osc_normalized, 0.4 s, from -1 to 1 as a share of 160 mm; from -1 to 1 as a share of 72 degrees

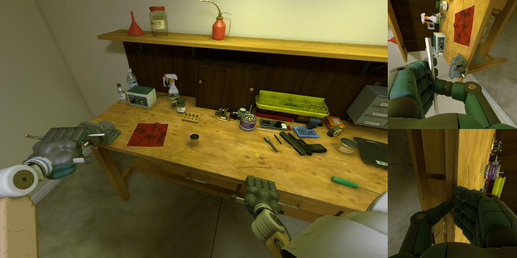R 302 -479 4, 59 -59 -55, 39 -39 83, 3, tips 0 -15 180, 43 14 183, 14 14 183, -14 14 183, -43 14 183. L 670 138 249, 81 -36 -46, -42 19 -89, 0, tips 0 -29 148, 43 -48 185, 14 -48 185, -14 -48 185, -43 -48 185. Camera 91 -41 695, 68 -36 -65, -46 -89 0

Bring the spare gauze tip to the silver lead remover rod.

[-0.001, 0.002, 0.001, 0.000, 0.000, 0.000, 0.96, 0.000, -0.014, 0.006, 0.000, -0.019, 0.001, 0.000, -0.019, 0.001, 0.000, -0.019, 0.001, 0.000, -0.019, 0.001, 0.000, 0.000, 0.000, 0.000, 0.000, 0.000, 1.00, 0.000, 0.000, 0.000, 0.000, 0.000, 0.000, 0.000, 0.000, 0.000, 0.000, 0.000, 0.000, 0.000, 0.000, 0.000]
